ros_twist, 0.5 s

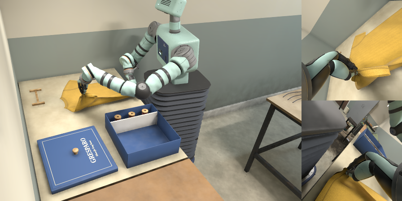R 292 31 53, 0 1 -100, -8 100 1, 0, tips 15 35 103, 18 46 105, 5 43 103. L 600 79 114, 0 0 -100, -46 89 0, 0, tips 14 -35 103, 19 -44 105, 6 -42 104. Base. Camera 700 1380 923, -31 -78 -55, -94 32 8

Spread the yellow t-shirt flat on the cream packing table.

right_twist: {linear: {x: 0.004, y: -0.025, z: 0.019}, angular: {x: 0.07, y: 0.00, z: 0.02}}
right_gripper: {position: 0.000}
right_thumb: {thumb_x: 0.000, thumb_y: 0.000, thumb_z: 0.000}
right_index: {index_x: 0.000, index_y: 0.000, index_z: 0.000}
right_middle: {middle_x: 0.000, middle_y: 0.000, middle_z: 0.000}
left_twist: {linear: {x: 0.008, y: -0.059, z: -0.019}, angular: {x: 0.00, y: 0.00, z: 0.00}}
left_gripper: {position: 0.000}
left_thumb: {thumb_x: 0.000, thumb_y: 0.000, thumb_z: 0.000}
left_index: {index_x: 0.000, index_y: 0.000, index_z: 0.000}
left_middle: {middle_x: 0.000, middle_y: 0.000, middle_z: 0.000}
cmd_vel: {linear: {x: 0.000, y: 0.000}, angular: {z: 0.000}}
